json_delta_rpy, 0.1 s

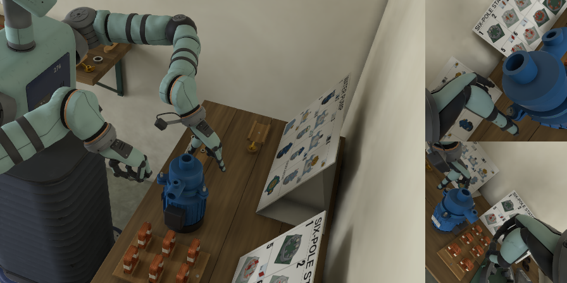R 476 -236 265, 0 0 -100, 99 14 0, 4, tips 15 26 90, 15 48 91, 6 37 54. L 573 -26 170, 0 0 -100, -99 16 0, 61, tips 13 10 103, 12 -89 104, 5 -37 62. Base. Camera 791 -776 938, -20 72 -67, 94 33 8

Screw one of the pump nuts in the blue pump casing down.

{"right": {"grip": 0.00}, "left": {"position": {"x": 0.7, "y": -3.3, "z": 0.3}}}
